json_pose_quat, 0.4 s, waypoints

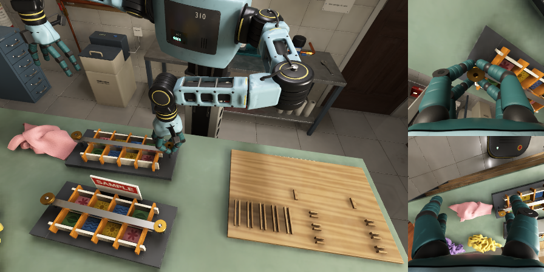R 383 -361 1096, 0 0 -100, 0 100 0, 112, tips 19 -66 131, 19 66 131, -19 66 131, -19 -66 131. L 424 66 947, 1 1 -100, 71 -70 0, 1, tips 19 8 130, 19 -10 130, -19 -10 130, -19 10 130. Base. Camera 802 300 1500, -63 -20 -75, -37 92 7
{"right": {"position": [0.383, -0.361, 1.096], "rotation": [0.001, 0.000, -1.000, -0.001], "gripper": 0.112, "thumb": [0.019, -0.066, 0.131], "index": [0.019, 0.066, 0.131], "middle": [-0.019, 0.066, 0.131], "ring": [-0.019, -0.066, 0.131]}, "left": {"position": [0.424, 0.066, 0.947], "rotation": [0.001, -0.922, -0.387, -0.007], "gripper": 0.001, "thumb": [0.019, 0.008, 0.130], "index": [0.019, -0.010, 0.130], "middle": [-0.019, -0.010, 0.130], "ring": [-0.019, 0.010, 0.130]}, "base": [0.000, 0.000, 0.000]}

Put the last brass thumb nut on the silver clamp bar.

{"left": {"position": [0.424, 0.066, 0.938], "gripper": 0.000, "thumb": [0.019, 0.002, 0.127], "index": [0.019, 0.001, 0.125], "middle": [-0.019, 0.000, 0.125], "ring": [-0.019, -0.001, 0.125]}}
